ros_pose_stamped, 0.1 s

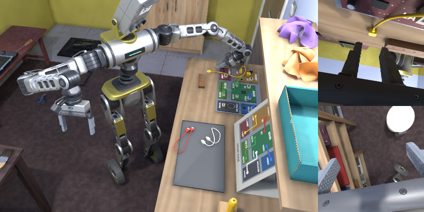R 397 -433 341, 27 -16 -95, -73 -68 -9, 110. L 144 603 62, -53 -55 -65, 72 -69 0, 30. Base. Camera 1157 -567 1167, -59 40 -70, 57 82 0
right_pose: {position: {x: 0.3967, y: -0.4331, z: 0.3406}, orientation: {x: 0.902, y: -0.401, z: 0.156, w: 0.019}}
right_gripper: {position: 0.1100}
left_pose: {position: {x: 0.1439, y: 0.6031, z: 0.0619}, orientation: {x: 0.835, y: 0.355, z: -0.387, w: 0.165}}
left_gripper: {position: 0.0298}
base: {forward: 0.0000, left: 0.0000, turn_left: 0.000}

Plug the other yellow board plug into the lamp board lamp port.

right_pose: {position: {x: 0.3966, y: -0.4331, z: 0.3406}, orientation: {x: 0.903, y: -0.401, z: 0.156, w: 0.019}}
left_pose: {position: {x: 0.1391, y: 0.5980, z: 0.0569}, orientation: {x: 0.833, y: 0.359, z: -0.386, w: 0.166}}
left_gripper: {position: 0.0258}
